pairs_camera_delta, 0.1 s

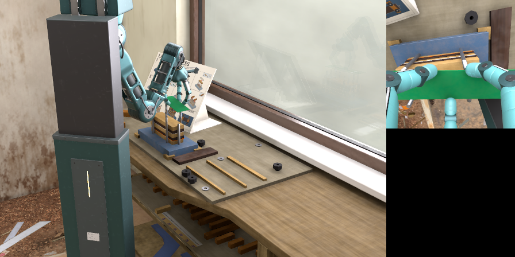R -65 -123 2205, 3 92 39, -11 39 -91, 54, tips 0 -30 152, 28 16 152, -38 22 153. Base. Camera 926, 0 -93 -37

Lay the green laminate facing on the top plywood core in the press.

position x=-30 y=-2 z=+16 rotation rx=+0.0 ry=-5.3 rz=-1.6 grip=-15 thumb thumb_x=+0 thumb_y=+1 thumb_z=+0 index index_x=-5 index_y=-3 index_z=-2 middle middle_x=+12 middle_y=-7 middle_z=-3 | base forward=+0 left=+0 turn_left=+0.0
